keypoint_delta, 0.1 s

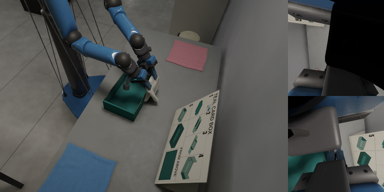R 72 800 659, 58 82 1, 77 -54 -35, 9. L 107 803 734, 46 84 -28, -77 54 35, 9. Base. Camera 934, 5 80 60, 100 -6 0

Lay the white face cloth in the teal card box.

R482508508501499499494505502 L483508508501499500494505503 B500500500
